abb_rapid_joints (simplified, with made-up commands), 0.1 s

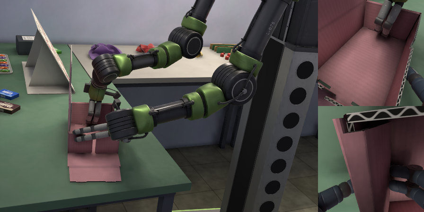R joints -24 16 69 -39 -97 -61, 548 -101 11, 16 -1 -99, 5 100 0, 31, tips 0 -16 129, 12 33 131, -12 31 131. L joints 8 11 67 56 -110 -5, 520 81 55, 34 -77 -54, -92 -38 -4, 126, tips 0 59 146, 12 -106 125, -12 -103 128. Torso joints 688. Base. Camera 704 1233 650, -27 -88 -38, -96 24 13
T_ROB_R: MoveAbsJ [-23.8,15.8,69.1,-39.3,-96.5,-60.6], v10, fine, tool0;
T_ROB_R: g_MoveTo 31.0;
T_ROB_R: Set_thumb [0.0,-16.1,129.4];
T_ROB_R: Set_index [11.5,32.7,130.7];
T_ROB_R: Set_middle [-11.5,31.4,131.1];
T_ROB_L: MoveAbsJ [7.8,10.6,67.1,55.9,-109.8,-5.1], v10, fine, tool0;
T_ROB_L: g_MoveTo 126.1;
T_ROB_L: Set_thumb [0.0,58.8,145.9];
T_ROB_L: Set_index [11.5,-106.5,125.4];
T_ROB_L: Set_middle [-11.5,-102.7,128.2];
Set_torso [688.2];
Set_base [0.0,0.0,0.0];

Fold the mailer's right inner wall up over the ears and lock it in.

T_ROB_R: MoveAbsJ [-23.4,15.7,69.2,-39.4,-96.3,-60.9], v30, fine, tool0;
T_ROB_R: g_MoveTo 26.5;
T_ROB_R: Set_thumb [0.0,-11.1,129.4];
T_ROB_R: Set_index [11.5,31.5,130.2];
T_ROB_R: Set_middle [-11.5,32.4,131.1];
T_ROB_L: MoveAbsJ [7.9,11.8,64.3,56.6,-110.5,-4.4], v150, fine, tool0;
T_ROB_L: Set_thumb [0.0,56.7,146.2];
T_ROB_L: Set_index [11.5,-101.8,130.4];
T_ROB_L: Set_middle [-11.5,-101.9,128.8];
Set_base [0.0,0.1,0.0];
